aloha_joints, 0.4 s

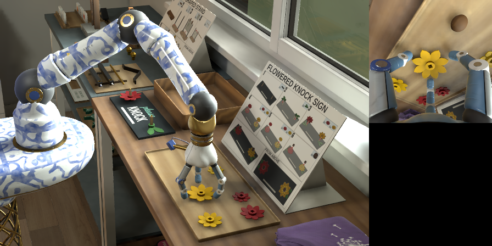R joints 13 55 -54 90 48 61 -88, 414 -377 25, 0 0 -100, 99 16 0, 83, tips 0 -49 147, 43 25 147, -43 24 146. Torso joints 473. Base. Camera -207 -1604 930, 38 81 -46, 91 -41 2
[0.222, 0.952, -0.934, 1.566, 0.841, 1.069, -1.543, 0.58, 0.000, -0.049, 0.147, 0.043, 0.025, 0.147, -0.043, 0.024, 0.146, 0.473, 0.000, 0.000, 0.000]

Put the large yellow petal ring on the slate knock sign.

[0.223, 0.952, -0.934, 1.565, 0.841, 1.070, -1.543, 0.35, 0.000, -0.034, 0.147, 0.030, 0.017, 0.147, -0.030, 0.017, 0.147, 0.473, 0.000, 0.000, 0.000]
